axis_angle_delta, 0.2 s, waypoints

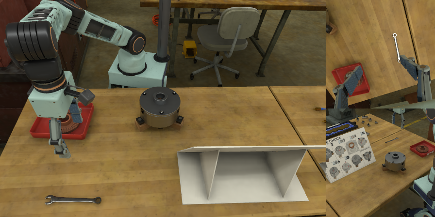R 610 -10 1085, 1 0 -100, 99 15 1, 107. Base. Camera 928 265 1583, -68 -7 -73, -16 99 6

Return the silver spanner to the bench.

position: -2.2 0.0 1.2; rotation: 0.52 0.85 -0.01 0.5; gripper: 13.8
base: 0.0 0.0 0.0
